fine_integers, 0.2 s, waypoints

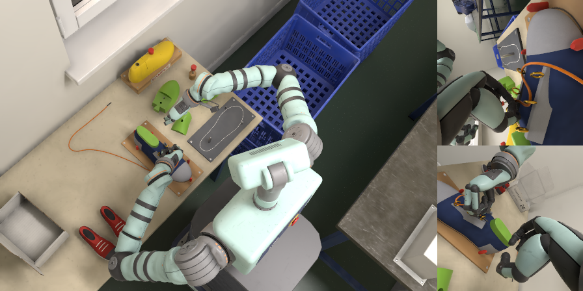R 463 -92 957, 27 5 -96, 11 99 8, 8, tips 15 25 90, 15 54 91, 6 37 62. L 415 -24 887, 73 -29 -61, 39 92 4, 0, tips 15 -34 91, 16 -42 92, 6 -37 53. Base. Camera 39 414 2436, 15 -34 -93, -74 -66 12
46335,-9197,95674,1672,28627,947,810,1452,2466,9049,1493,5386,9139,551,3685,6228,41453,-2356,88699,4737,21878,-1733,0,1533,-3376,9057,1604,-4202,9184,565,-3746,5302,0,0,0

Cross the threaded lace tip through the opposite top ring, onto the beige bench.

46364,-9212,95663,1673,28627,946,778,1421,2420,9051,1491,5384,9133,471,3667,6176,41816,-2432,88844,4255,21173,-1427,1,1748,-4971,8046,2028,-2700,7982,564,-3701,5319,1,15,0
